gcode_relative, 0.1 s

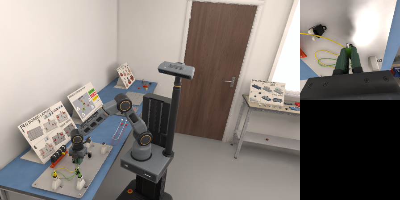R 409 -258 86, 0 1 -100, -27 96 1, 10. Base. Camera 1106 553 987, -82 -40 -41, -47 88 7

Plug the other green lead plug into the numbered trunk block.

G91 G1 X-0.1 Y0.0 Z-5.9 A0.0 B0.0 C0.0 S0.0
